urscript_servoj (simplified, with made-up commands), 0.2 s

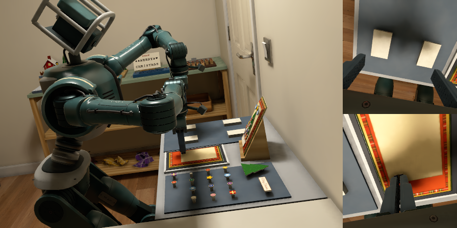R joints 90 36 -93 122 -91 86 -94, 350 -94 34, -1 2 -100, 0 -100 -2, 4. L joints 116 37 -105 117 -71 82 -104, 375 116 122, -1 0 -100, 0 -100 0, 110. Torso joints 288. Base. Camera 388 -1293 535, -5 95 -30, 99 0 -15
right: servoj([1.5696, 0.6281, -1.6269, 2.1312, -1.5872, 1.5070, -1.6365])
right: rq_move(247)
left: servoj([2.0255, 0.6445, -1.8400, 2.0409, -1.2350, 1.4259, -1.8217])
left: rq_move(1)
set_torso([0.288])
set_base([0.000, 0.000, 0.0000])

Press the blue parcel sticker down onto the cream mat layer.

right: servoj([1.5658, 0.6279, -1.6298, 2.1309, -1.5926, 1.5043, -1.6369])
right: rq_move(239)
